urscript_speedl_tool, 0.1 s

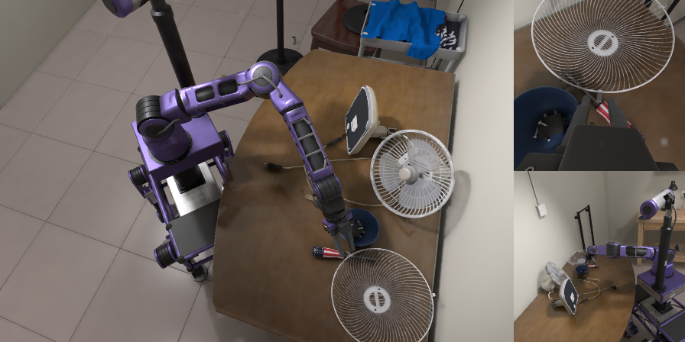R 199 1048 295, 28 83 -48, -86 0 -51, 27. Camera 1108, -7 87 49, 100 8 0

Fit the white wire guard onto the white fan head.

speedl(in_tool([0.000, -0.004, 0.005, 0.00, 0.00, 0.00]), a=5)
rq_move(168)
